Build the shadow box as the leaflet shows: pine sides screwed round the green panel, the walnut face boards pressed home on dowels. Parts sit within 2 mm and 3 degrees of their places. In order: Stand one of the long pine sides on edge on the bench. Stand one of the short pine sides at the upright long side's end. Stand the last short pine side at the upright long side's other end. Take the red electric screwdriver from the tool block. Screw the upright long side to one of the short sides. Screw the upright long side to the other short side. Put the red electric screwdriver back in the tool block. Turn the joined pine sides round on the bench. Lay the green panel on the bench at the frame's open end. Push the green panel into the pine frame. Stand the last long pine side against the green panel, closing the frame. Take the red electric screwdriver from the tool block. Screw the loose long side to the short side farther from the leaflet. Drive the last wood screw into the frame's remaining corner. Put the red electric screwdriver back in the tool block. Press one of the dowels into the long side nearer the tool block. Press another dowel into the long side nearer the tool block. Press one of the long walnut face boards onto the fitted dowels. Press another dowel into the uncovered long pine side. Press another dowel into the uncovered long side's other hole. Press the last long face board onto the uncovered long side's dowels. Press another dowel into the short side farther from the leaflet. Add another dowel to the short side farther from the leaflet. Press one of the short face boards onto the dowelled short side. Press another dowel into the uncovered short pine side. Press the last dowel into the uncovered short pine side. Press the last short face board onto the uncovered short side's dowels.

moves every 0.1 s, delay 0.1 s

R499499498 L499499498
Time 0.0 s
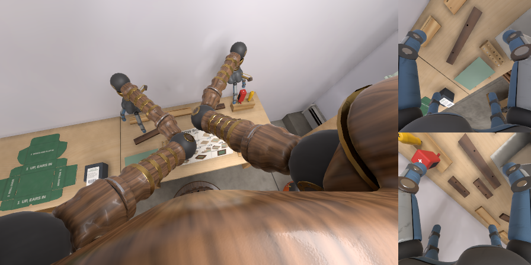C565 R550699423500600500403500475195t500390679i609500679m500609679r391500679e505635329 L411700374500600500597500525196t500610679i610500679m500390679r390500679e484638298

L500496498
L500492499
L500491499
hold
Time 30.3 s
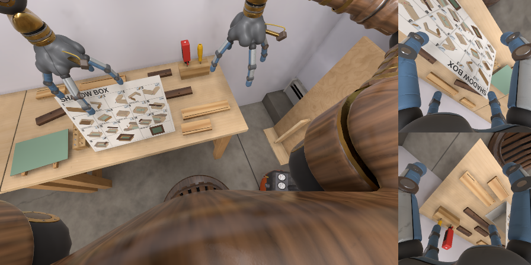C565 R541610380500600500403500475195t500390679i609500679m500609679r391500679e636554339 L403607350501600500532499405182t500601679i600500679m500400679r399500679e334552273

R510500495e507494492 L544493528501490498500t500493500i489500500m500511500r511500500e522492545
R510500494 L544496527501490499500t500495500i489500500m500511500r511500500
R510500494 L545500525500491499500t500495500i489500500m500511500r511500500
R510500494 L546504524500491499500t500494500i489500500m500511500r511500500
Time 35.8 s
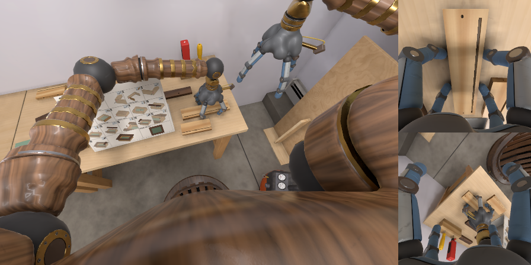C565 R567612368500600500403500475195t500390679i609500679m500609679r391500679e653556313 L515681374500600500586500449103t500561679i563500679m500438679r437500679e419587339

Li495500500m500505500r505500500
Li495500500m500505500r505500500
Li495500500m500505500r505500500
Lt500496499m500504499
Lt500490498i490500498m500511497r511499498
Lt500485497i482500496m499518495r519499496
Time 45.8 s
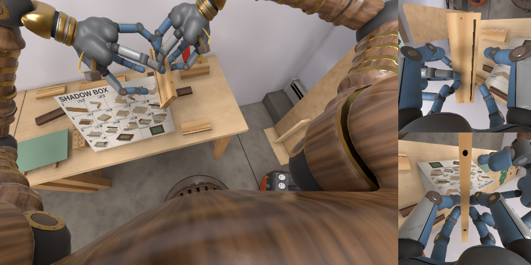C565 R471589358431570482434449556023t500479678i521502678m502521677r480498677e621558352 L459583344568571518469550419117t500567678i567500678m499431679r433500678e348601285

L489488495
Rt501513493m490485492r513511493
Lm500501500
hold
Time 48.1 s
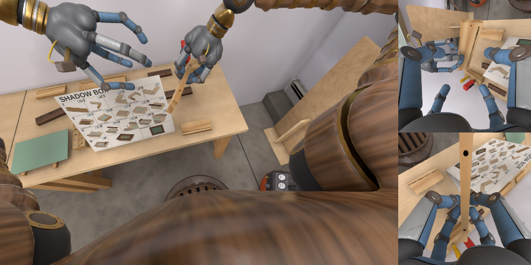C565 R489607360449586491455482588023t500479678i521502678m502521678r480498677e627541345 L454577342568571518469550419116t500567678i567500679m500433679r433500678e346598283

R519519501495515490500t501513493
R519519500495515490500t501513493
R519520500495515490500t501513493e492482501
R519520501496515490500t501514493
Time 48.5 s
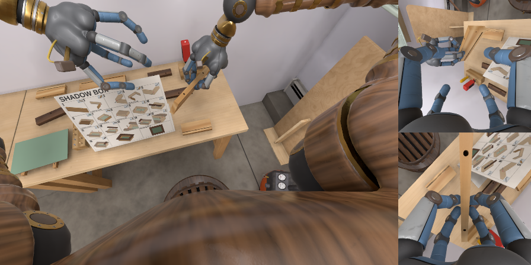C565 R499618361462592494478497597023t500479678i521502678m502521677r480498677e625532344 L454577342568571518469550419116t500567678i567500678m500433679r433500678e346597283

R519519501497516490500t501514493
R519519501497516491500t502514492
R519519501498516491500t502513492e494502505
R519520501499516491500t502514492e497512507
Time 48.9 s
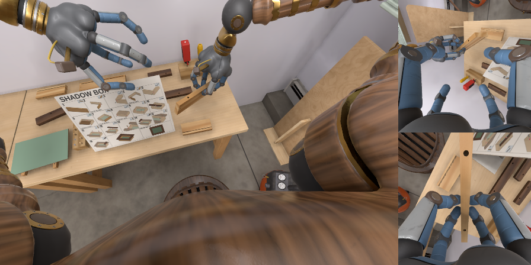C565 R508628362475597497502504600023t500479678i521502678m502521678r480498677e623528344 L454577342568571518469550419116t500567678i567500679m500433679r433500678e346598283

R519520501499516491500t502513492
R519519501499516491500t502513492
R518519501499516491500t502513492
R518521500499516491500t502514493
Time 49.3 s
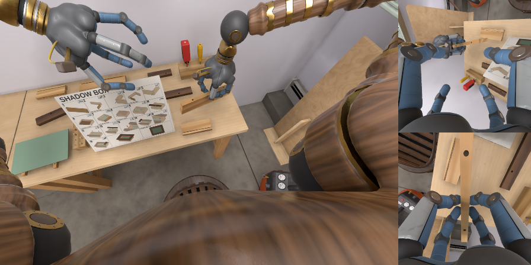C565 R515636363486599500525504597023t500479678i521502678m502521678r480498677e621530346 L454577342568571518469550419116t500567678i567500678m500433679r433500678e345598283

R517524500499516491500t502514493
R515531501499513493500t502514493e487510512
R510538501500509495500t502514492
R505540500t502514492
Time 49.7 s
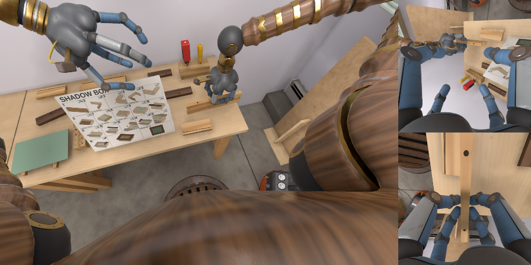C565 R523648364498600499547502588023t500479678i521502678m502521678r480498677e617532350 L454577342568571518469550419116t500567678i567500678m500433679r433500678e346598283

R502538498500501499500t502514492e493528512
R501532498t502514492e492523510
R500524499t502514492
R500512499t502514492
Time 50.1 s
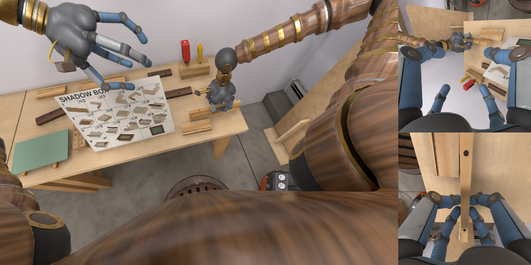C565 R525667363501600499550501587023t500479678i521502678m502521678r480498677e613545356 L454577342568571518469550419116t500567678i567500679m500433679r433500678e346598283

Rt502514492
Rt502514492
Rt502514492
R500499499t502514492
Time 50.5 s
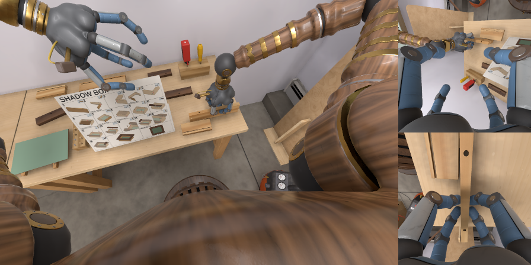C565 R525669364501600499550500587023t500479678i521502678m502521678r480498677e614545356 L454577342568571518469550419116t500567678i567500679m500433679r433500678e346598283

Rt502514492
Rt502514492
Rt502514492
R501499499t502514492
Rt502514492
Rt502514492
Rt502514492
Rt502514492
R500501499t502514492
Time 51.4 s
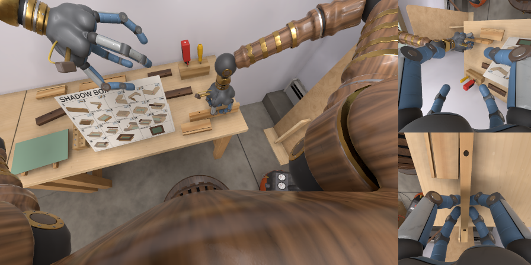C565 R525669364501600499550500587023t500479678i521502678m502521678r480498677e614546356 L454577342568571518469550419116t500567678i567500678m500433679r433500678e346598283

R500503499501499501500t502514492
R500504499t502514492
R500504499t502514492
R500503500t502514492
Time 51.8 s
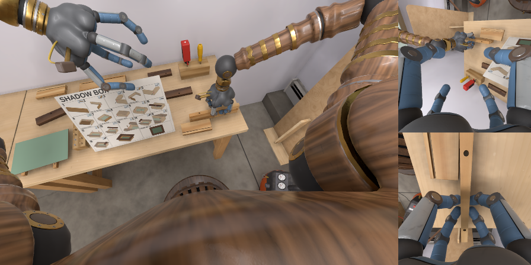C565 R525671364500600500549500587023t500479678i521502678m502521678r480498677e614547356 L454577342568571518469550419116t500567678i567500678m500433679r433500678e346598283

R500501499t502514492
Rt502514492
Rt502514492
Rt502514492
Rt502514492
Rt501507496i492496496m496492496r507504496
Rt500499500i499500500m500499500r501500500
Ri501500500m500501500r499500500
Rt500499500i502499500m499502500r498501500
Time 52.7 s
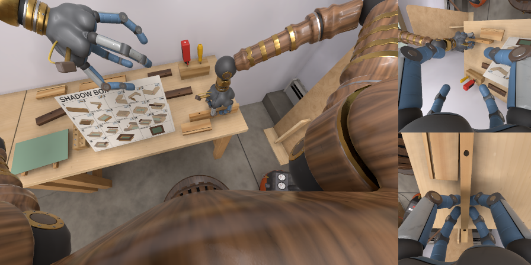C565 R525671364500600500549500587025t500478678i522504678m503522678r479497677e614548356 L454577342568571518469550419116t500567678i567500679m500433679r433500678e346598283

Rt500498500i502499500m499502500r498501500
Rt500497500i503499500m499503500r497501500
Rt500491500i509497500m498509500r490502501
Rt500491500i509497500m498509500r489502501
Ri507498501m499506501r492502501
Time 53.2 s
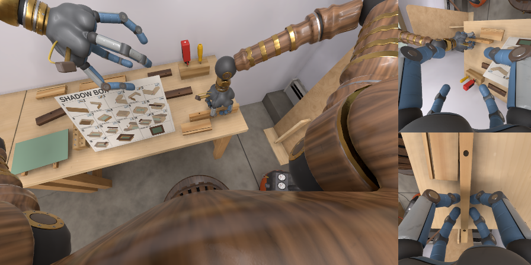C565 R525672364500600500549500587038t500470678i528502678m501529678r472499678e614548356 L454577342568571518469550419116t500567678i567500679m500433679r433500678e346598283

Rt500498501i503499501r497501501
R500496499
R500491499m499500500
R500481499
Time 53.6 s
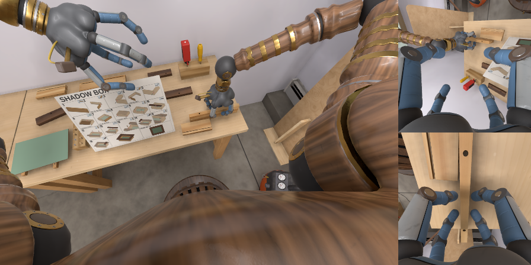C565 R525671364500600500549500587046t500467679i533500679m501533679r467500679e614547356 L454577342568571518469550419116t500567678i567500678m500433679r433500678e346598283

R500470499e501477495
R500462499e501471493
R500457499e504470490
R500466499e502478492
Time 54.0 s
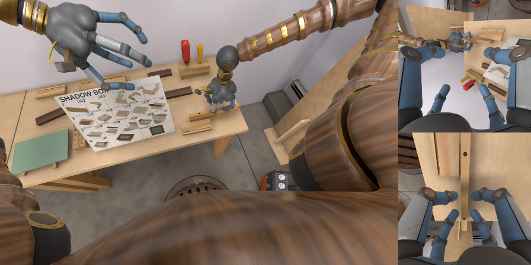C565 R525659364500600500549500587046t500467679i533500679m500533678r467500679e615538353 L454577342568571518469550419116t500567678i567500679m500433679r433500678e346598283

R500484499
hold
hold
hold
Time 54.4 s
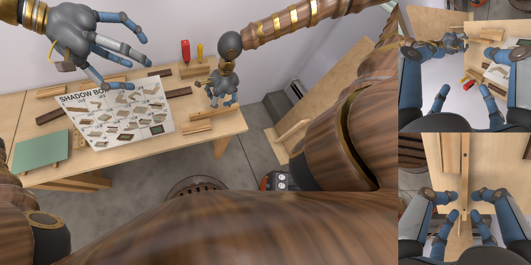C565 R525650364500600500549500587046t500467679i533500679m500533678r467500679e616531351 L454577342568571518469550419116t500567678i567500679m500433679r433500678e346598283

hold
B499501500
B492501500
B478500500
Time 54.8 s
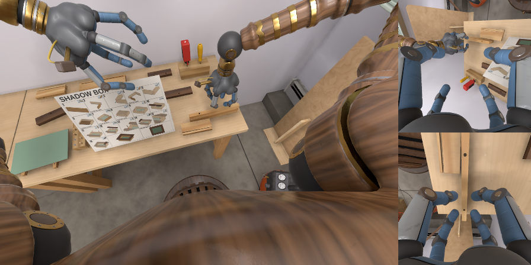C565 R525650364500600500549500587046t500467679i533500679m500533678r467500679e617532349 L454577342568571518469550419116t500567678i567500679m500433679r433500678e346598282

B463500500
B451500500
B445500500
B444500500
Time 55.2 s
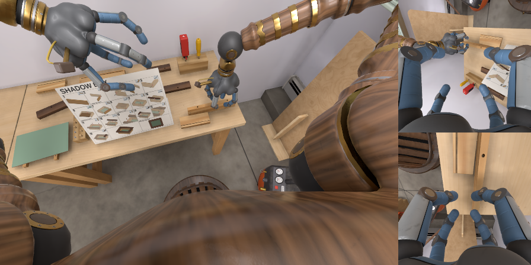C565 R525650362500600500549500587046t500467679i533500679m500533678r467500679e617531349 L454577341568571518469550419116t500567678i567500679m500433679r433500678e346597281

B448500500
B457500500
B470500500
B485500499
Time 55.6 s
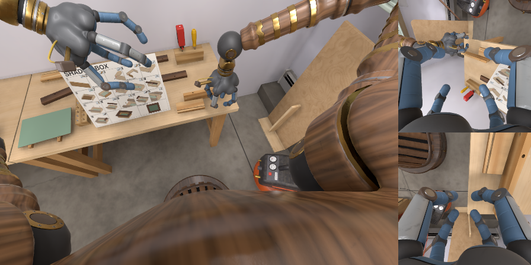C565 R525650365500600500549500587046t500467679i533500679m500533678r467500679e616532352 L453577343568571518469550419115t500567678i567500679m500433679r433500678e345598285

hold
hold
hold
hold
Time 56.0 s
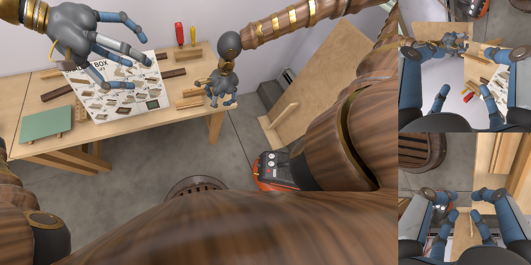C565 R525651364500600500549500587046t500467679i533500679m500533678r467500679e616532350 L453577343568571518469550419115t500567678i567500679m500433679r433500678e346598283

hold
hold
hold
hold
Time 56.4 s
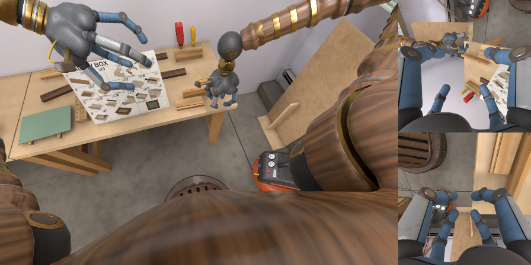C565 R525650364500600500549500587046t500467679i533500679m500533678r467500679e616532351 L454577342568571518469550419115t500567678i567500679m500433679r433500678e345598283

hold
R499500500t500501500r501500500
R492502502502500501500t500506500i495500500m500496500r505500500
R483505506504501501500r505500500
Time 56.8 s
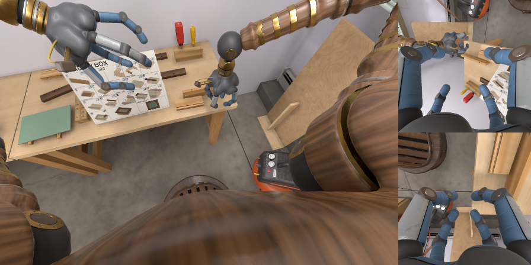C565 R524650364500600500549500587045t500468679i533500679m500533678r468500679e616532351 L454577342568571518469550419115t500567678i567500679m500433679r433500678e346598283

R474509510506501501500t500505500i495500500m500496501r506500500
R468512513507501501500i496500500m500496500e470513521
R466512515507502502500t500504498i495500498m500495498r506500498e469514520
R466511514508502502500t500501500i499500500m500498500r501500500e472515518
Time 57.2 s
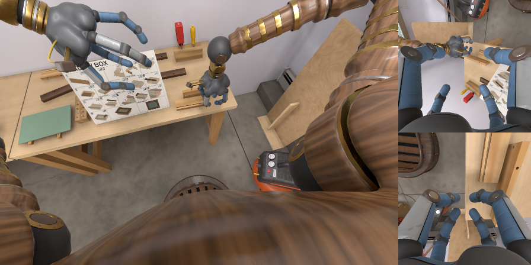C565 R512655370498600509551493586034t500474679i527500679m500527679r474500679e604537360 L454577342568571518469550419115t500567678i567500679m500433679r433500678e346597283

R467511514508501502500e471517517
R467512514508501502500i501500501m500500501e470517516
R467512514508502503500r499500500e469517514
R468511513508502503500
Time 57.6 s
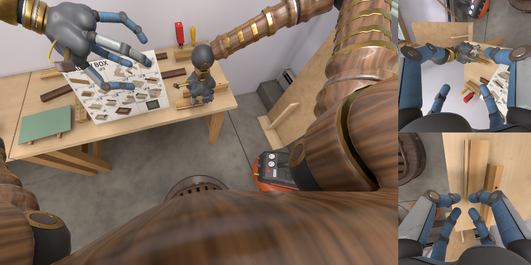C565 R497661377496598520553485583032t500474679i526500679m500526679r475500679e591544367 L454577342568571518469550419115t500567678i567500679m500433679r433500678e346597283

R473509511507501502500
R479507509505501501500
R489504504503500501500
hold
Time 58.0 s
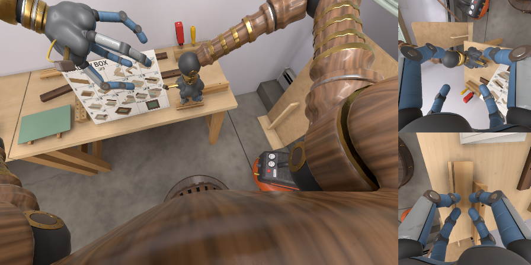C565 R486664382495596528555479581032t500474679i526500679m500526679r474500679e582549370 L454577342568571518469550419115t500567678i567500679m500433679r433500678e346597283

hold
hold
hold
hold
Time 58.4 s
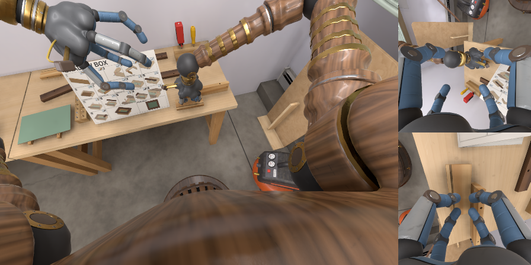C565 R486664382494596529555479581032t500474679i526500679m500526679r474500679e583550370 L454576342568571518469550419115t500567678i567500679m500433679r433500678e346597283

hold
R501499500
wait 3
R501505499
R501511499e496507502
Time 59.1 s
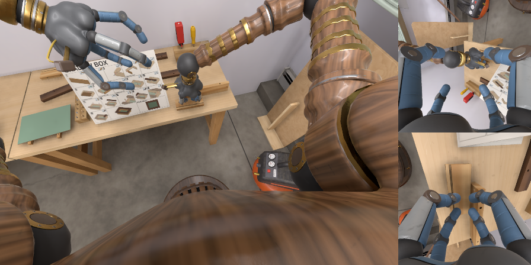C565 R486664383494596529555479581032t500474679i526500679m500526679r474500679e583549370 L454577342568571518469550419115t500567678i567500679m500433679r433500678e346597283

R501516499e497512502
R501518498e497514502
R502516498e498514501
R501511500e498510501
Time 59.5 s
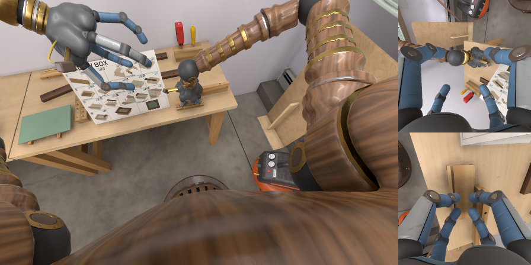C565 R486672382494596529555479581032t500474679i526500679m500526679r474500679e582555370 L454577342568571518469550419115t500567678i567500679m500433679r433500678e346598283

R501509499e498508501
R501506499e498504501
R502505494
R503503490
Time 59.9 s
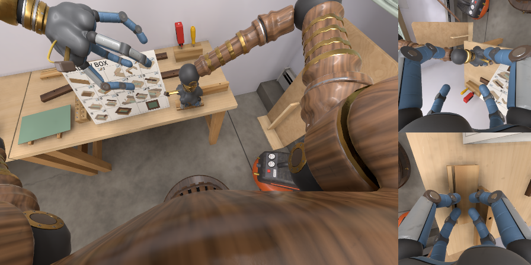C565 R486676382494596529555479581030t500476679i526500679m500526679r475500679e581558371 L454577342568571518469550419115t500567678i567500679m500433679r433500678e346598283

R504502488t500497501
R505501487
R505501486t500495502r498498501
R505501486t500495502e500501500
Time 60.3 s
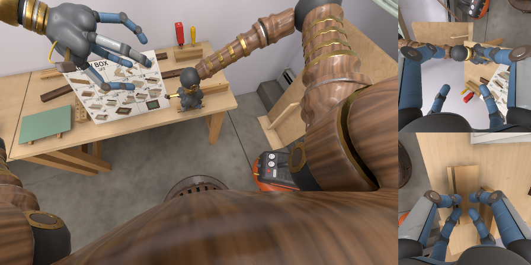C565 R488676378494596529555479581029t500477678i526500679m500526679r476501678e583559370 L454577342568571518469550419115t500567678i567500679m500433679r433500678e346598283

R504497487t500494502r498498501e499498500
R503492488e500495500
R502482494e502488499
R501474498t500501500e503482498
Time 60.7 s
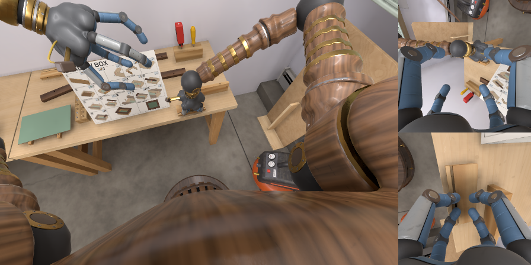C565 R489674373494596529555479581034t500472679i526500679m500526679r474499679e583556370 L454577342568571518469550419115t500567678i567500679m500433679r433500678e346598283

R501475499r500501500e504482498
R500480499t500502500e502485499
R500489499
Rt500501500
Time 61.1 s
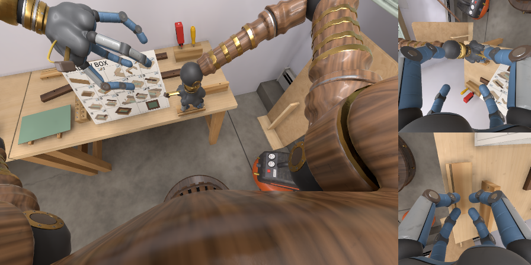C565 R489665373494596529555479581033t500473679i526500679m500526679r474500679e584550369 L454577342568571518469550419115t500567678i567500679m500433679r433500678e346598283

hold
hold
R497499500496499499500t500498500i502500500m500502500r498500500
R494499502491499498500t500492500i508500500m500508500r492500500
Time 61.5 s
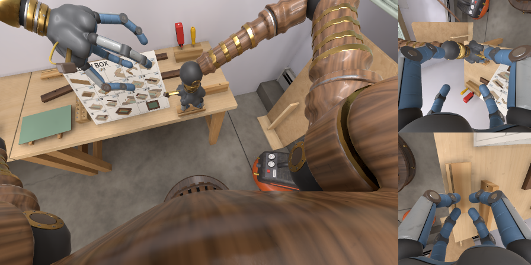C565 R488665373495596526554481582033t500474679i526500679m500526679r474500679e584550369 L454578342568571518469550419115t500567678i567500679m500433679r433500678e346598283

R490499503487498497500t500487500i513500500m500513500r487500500
R488500503484497496500t500484500i516500500m500517500r484500500
R488500502486498497500t500483499i518500500m500518500r482500500
R491499501489498498500t500483499i518500500m500518500r482500500e487507503
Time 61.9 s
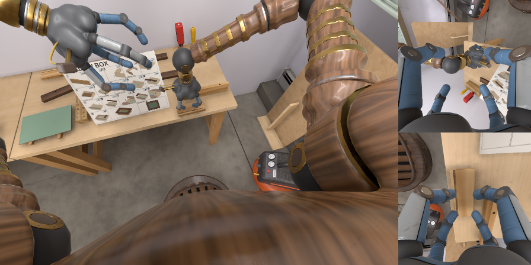C565 R484665374499600506551496586069t500455679i543500679m500543679r457500679e579551371 L454578342568571518469550419115t500567678i567500679m500433679r433500678e346598283

R496499500494499499500t500483500i518500500m500518500r482500500
Rt500483500i518500500m500518500r482500500
R501499499500500500500t500486500i515500500m500515500r485500500
Rt500492500
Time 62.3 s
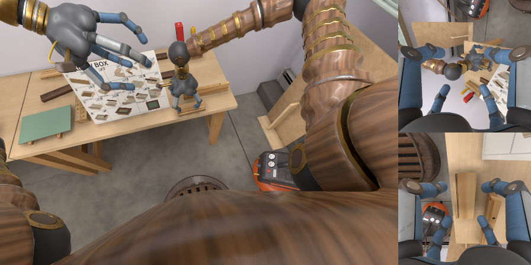C565 R482664374500600500550500586112t500433679i565500679m500565679r435500679e578551371 L454577342568571518469550419115t500567678i567500679m500433679r433500678e346598283

hold
R501501499
R501508499
R501517499
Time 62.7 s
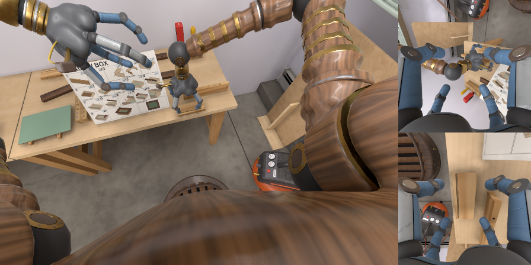C565 R482666374500600500550500587119t500431679i569500679m500569679r431500679e577552371 L454577342568571518469550419115t500567678i567500679m500433679r433500678e346598283

R501523499
R501525499e493515502
R501523499
R501520499
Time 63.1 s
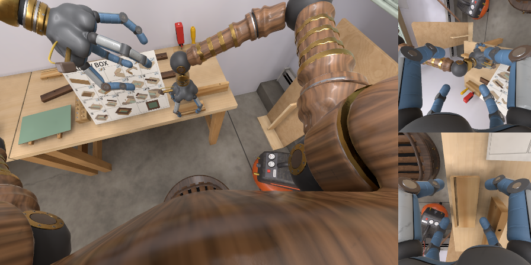C565 R482677374500600500550500586119t500431679i569500679m500569679r431500679e575559372 L454577342568571518469550419115t500567678i567500679m500433679r433500678e346598283

R501516499
R501511499
R501506500
hold
